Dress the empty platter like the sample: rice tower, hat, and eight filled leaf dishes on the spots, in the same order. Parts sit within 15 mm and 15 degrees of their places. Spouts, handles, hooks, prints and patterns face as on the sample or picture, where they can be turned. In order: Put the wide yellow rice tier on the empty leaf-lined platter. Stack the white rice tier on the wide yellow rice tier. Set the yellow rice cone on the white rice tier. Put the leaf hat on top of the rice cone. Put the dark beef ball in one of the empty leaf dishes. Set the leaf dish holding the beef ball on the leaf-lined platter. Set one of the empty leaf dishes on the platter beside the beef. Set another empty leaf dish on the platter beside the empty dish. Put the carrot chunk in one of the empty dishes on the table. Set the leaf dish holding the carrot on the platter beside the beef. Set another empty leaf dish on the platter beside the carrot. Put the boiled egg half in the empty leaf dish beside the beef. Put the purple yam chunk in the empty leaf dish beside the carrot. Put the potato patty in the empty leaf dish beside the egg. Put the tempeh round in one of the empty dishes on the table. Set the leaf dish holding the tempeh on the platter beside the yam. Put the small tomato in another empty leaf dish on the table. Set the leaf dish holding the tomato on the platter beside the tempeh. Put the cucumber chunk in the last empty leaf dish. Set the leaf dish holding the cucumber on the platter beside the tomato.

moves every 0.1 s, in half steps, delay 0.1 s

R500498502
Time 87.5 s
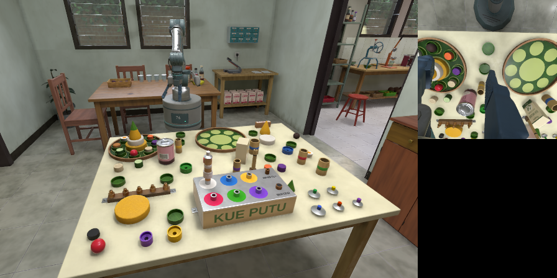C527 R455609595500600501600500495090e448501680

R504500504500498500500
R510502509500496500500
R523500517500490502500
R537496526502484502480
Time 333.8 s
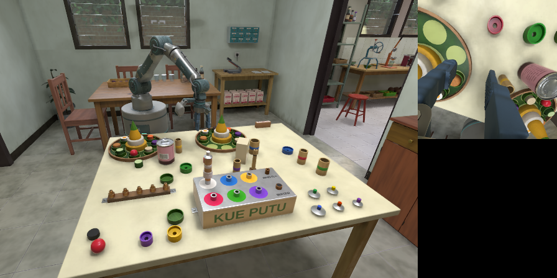C527 R483638546493600496413492452059e427525605

B512426499
B511427500
B511429500
B511432500
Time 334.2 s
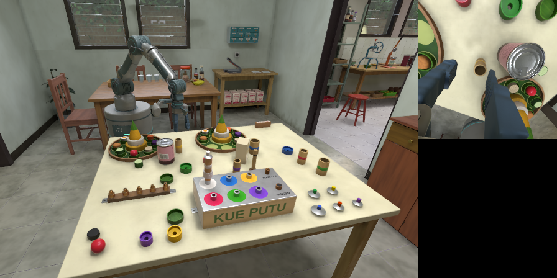C527 R452638543493600496413492452059e396525601

B510435500
B509440500
B508445499
B508452499
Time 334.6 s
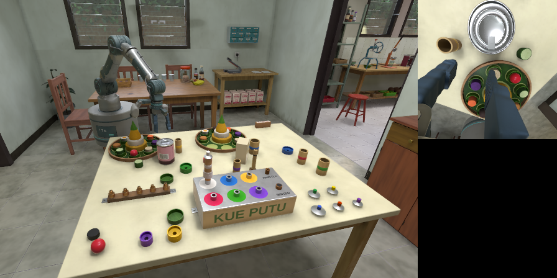C527 R422638539493600496413492452059e363525598

B507458500
B506466500
B504473500
B503482500
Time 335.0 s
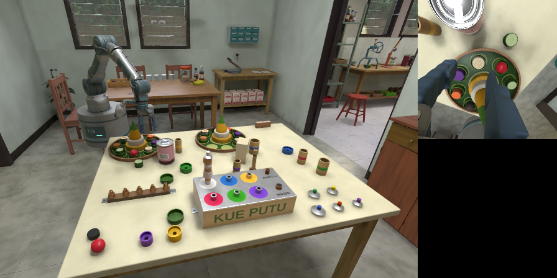C527 R407638538493600496412492452059e351525596

B501490500
B503495500
B510493500
B522486500
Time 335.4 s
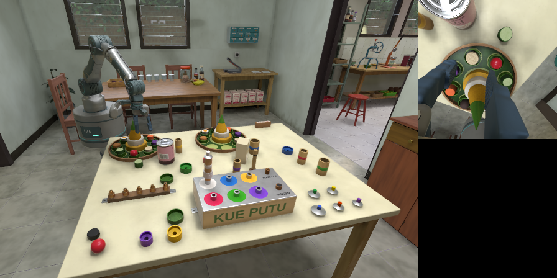C527 R402638537493600496412492452059e345525595

B533477500
R492496498 B542470501
B548466501
B552464501
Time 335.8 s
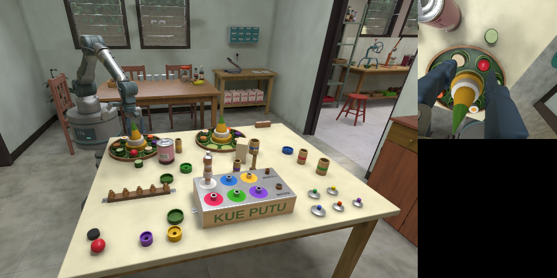C527 R390638523493600496413492452059e332525579

B553464500
B551465500
B546468500
B538473501
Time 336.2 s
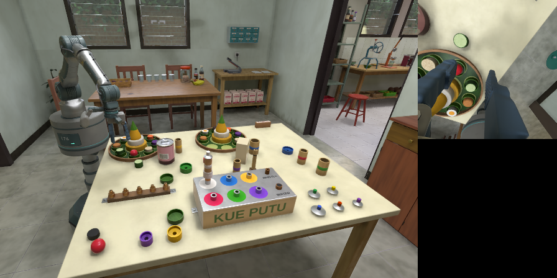C527 R377638504493600496413492452059e320525563

B528480500
B517488500
B509496500
B511502500
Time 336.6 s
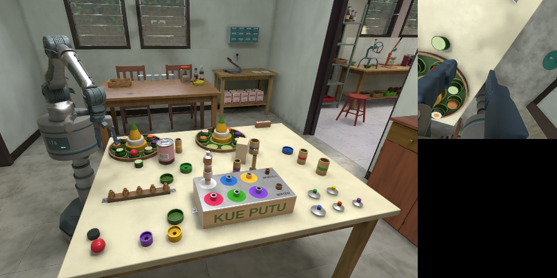C527 R367638493493600496413492452059e311525551

B523504500
B538506500
B550507500
B558508499
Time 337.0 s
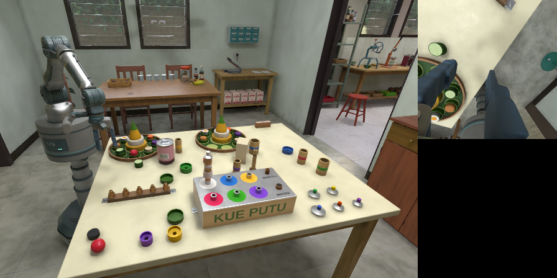C527 R369638485493600496413492452059e312525542

B561508500
B560508500
B555508500
B546506499
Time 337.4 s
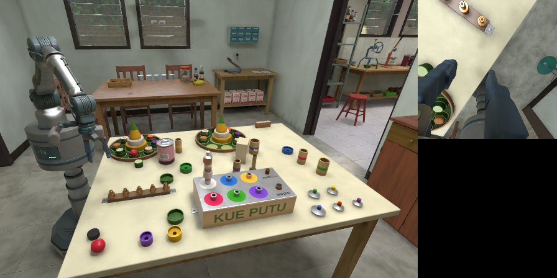C527 R371639459493600496413492452059e314525518

B533504499
B518502500
B510503500
B516505500
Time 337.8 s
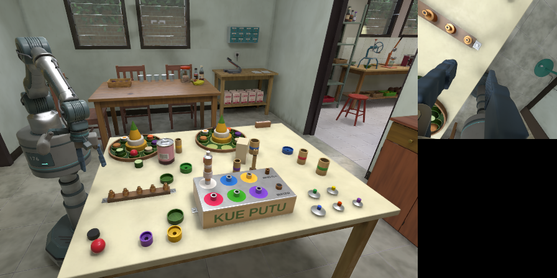C527 R372638444493600496413492452059e315525503

B530509500
B542512500
B543512500
B535510500
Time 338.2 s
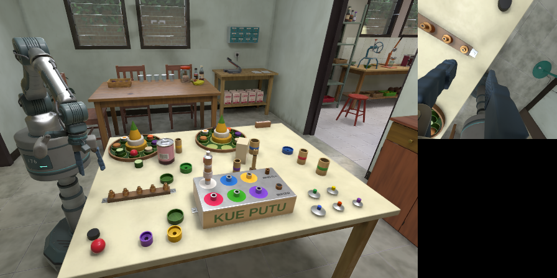C527 R374638434493600496413492452059e318525492

B520506500
hold
hold
hold
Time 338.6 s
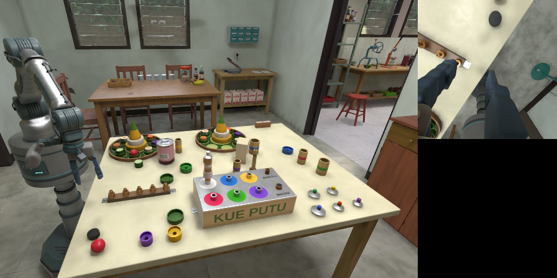C527 R377638423493600496413492452059e320524482

hold
hold
hold
hold
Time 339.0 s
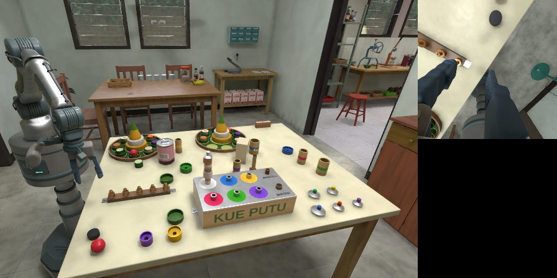C527 R377638423493600496413492452059e320525482

hold
B503504500
B511512500
B522523500
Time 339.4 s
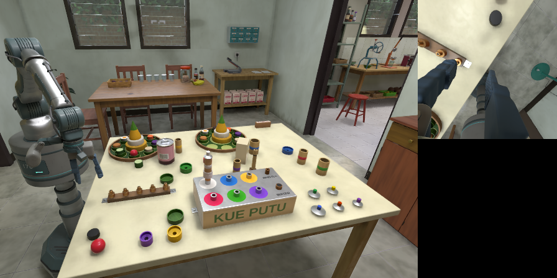C527 R377638423493600496413492452059e322525480

B531533501
B537540501
B541545501
B542545500
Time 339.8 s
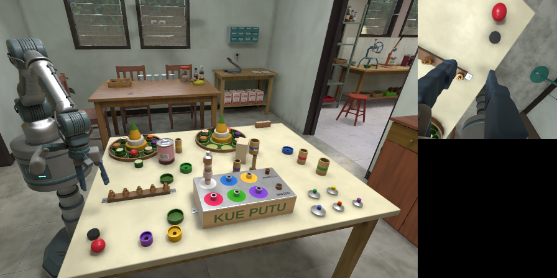C527 R391639409493600496413492452059e337525465

B540543501
B534537501
B527529501
B517519500
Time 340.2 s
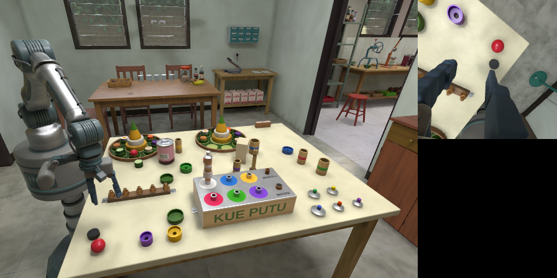C527 R406639394493600496413492452059e349525453

B508508500
hold
hold
hold
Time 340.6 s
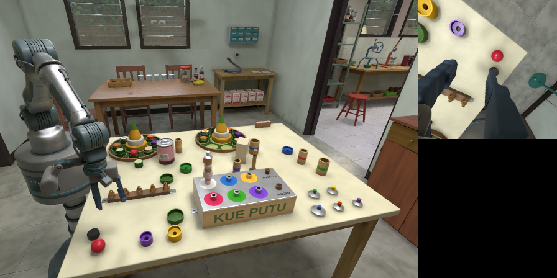C527 R410638390493600496413492452059e353524448

hold
hold
hold
R496498502
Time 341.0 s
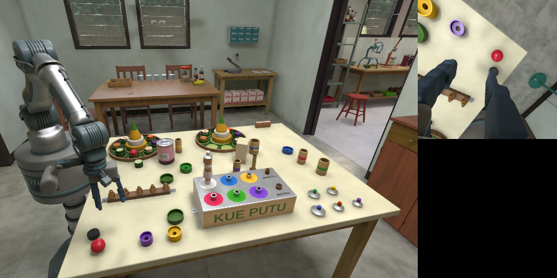C527 R411638390493600496413492452059e354525448

R494506500500502500500
R490516493500504500500
R481534483500510500500
R472548472500516498500
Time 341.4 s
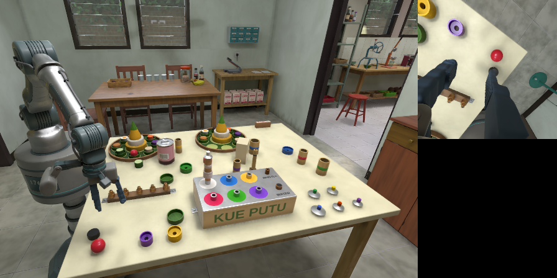C527 R410640389493600496412492453059e354526447

R462564464502522498500
R458572460502524498500
R460570462500524500500
R468558468498518500500
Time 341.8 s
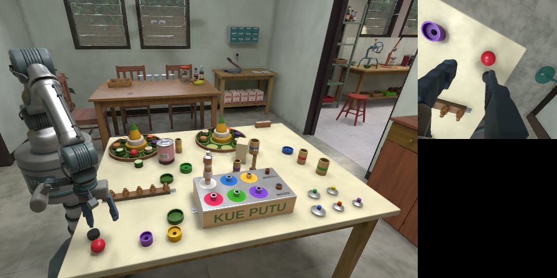C527 R403653382494600499406493466059e354532439

R479542483498512500500
R486526493
R496510500
R498502502
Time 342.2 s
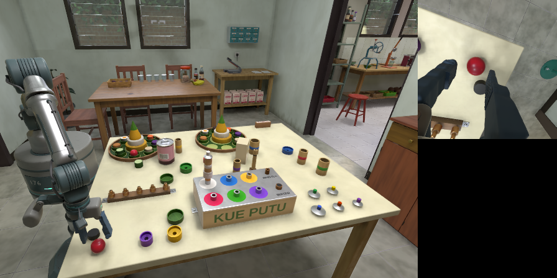C527 R398663377493600499403493475059e354538434

hold
hold
R498506500
R500518500500500498500
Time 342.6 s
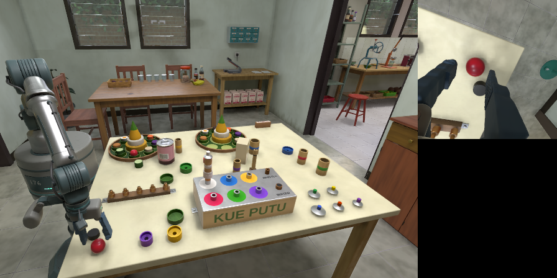C527 R398664377493600499403493475059e354538434

R500530500
R500534500
R502530502
R504520504
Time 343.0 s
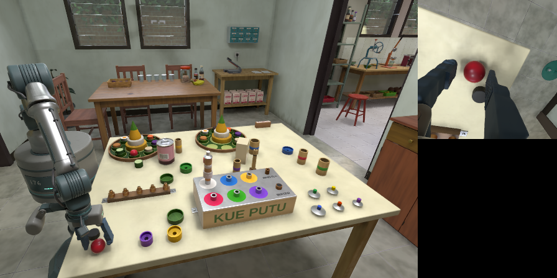C527 R399671377494600499403494475059e356542432

hold
R500500502
hold
R498498502500500500483
hold
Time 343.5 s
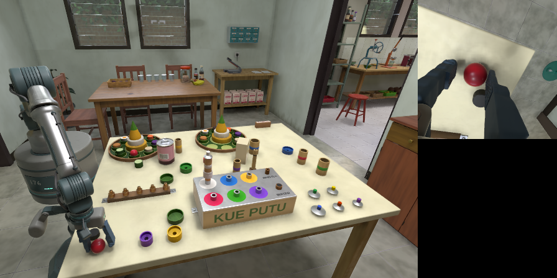C527 R399673377494600499403494475059e357544431

hold
hold
hold
hold
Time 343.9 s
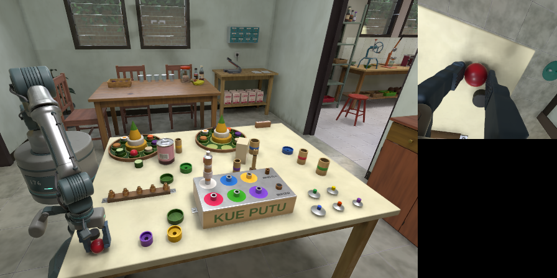C527 R399673377494600499403494475044e357544431

hold
hold
R502488504
R508476506500502500500
R523462517500504500500
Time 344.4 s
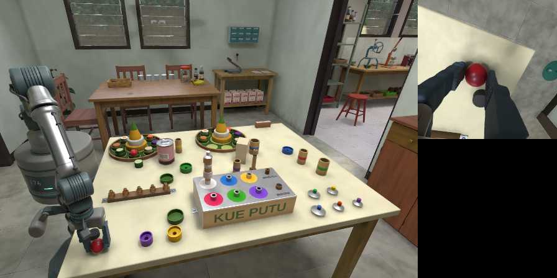C527 R400673377494600499403494475043e357543431

R540454528500506500500
R564452540500508500500
R579456549500510500500
R587466555500510500500
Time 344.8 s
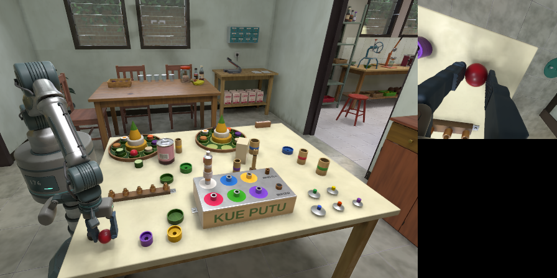C527 R408664382494600499402494479043e359540436

R589474555500510498500
R589480555500512498500
R591486557500512498500
R591490557500510500500
